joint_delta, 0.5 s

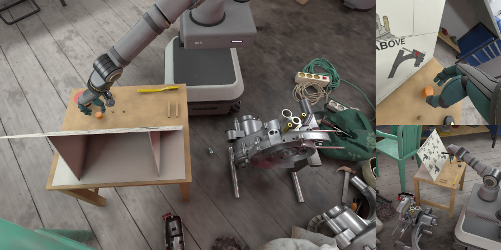R joints 12 66 -46 74 21 28 43, 457 -425 461, 0 0 -100, 5 -100 0, 34, tips 13 16 104, 20 62 105, 5 63 105. Torso joints 180. Base. Camera 881 -108 1099, -48 1 -88, 4 100 -1

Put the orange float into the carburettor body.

R505528508492505482510499t500500500i500500500m500499500 B500500500
